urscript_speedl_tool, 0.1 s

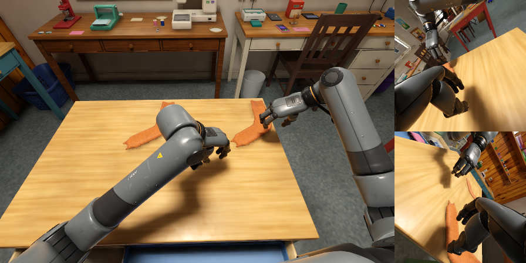R 273 481 457, -6 97 25, -100 -5 -5, 52, tips 17 4 124, 26 72 125, 6 73 125, -13 40 67. L 51 487 320, -1 100 4, -88 1 -47, 29, tips 18 -26 123, 26 -71 124, 6 -72 124, -13 -40 65. Base. Head -12 49. Camera 678, 0 75 66, 100 0 0

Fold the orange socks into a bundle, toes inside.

speedl(in_tool([-0.128, -0.055, 0.027, -0.01, -0.24, 0.10]), a=5) # right
rq_move(134) # right
set_thumb([0.001, 0.027, -0.002]) # right
set_index([0.000, 0.000, 0.000]) # right
set_middle([0.000, 0.000, 0.000]) # right
set_ring([0.000, 0.000, 0.000]) # right
speedl(in_tool([-0.022, -0.148, 0.004, 0.02, -0.05, -0.15]), a=5) # left
rq_move(153) # left
set_thumb([0.000, 0.000, 0.000]) # left
set_index([0.000, 0.000, 0.000]) # left
set_middle([0.000, 0.000, 0.000]) # left
set_ring([0.000, -0.001, -0.010]) # left
set_base([0.000, 0.000, 0.00])
set_head([0.00, 0.00])
